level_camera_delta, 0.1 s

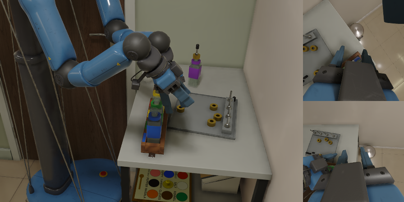R 116 516 828, 66 74 8, 12 0 -99, 42. L 97 614 919, 29 87 -39, -80 0 -60, 55. Base. Camera 807, 1 54 84, 100 -2 0

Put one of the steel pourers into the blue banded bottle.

R500500500 L548511513496495496490 B500500500
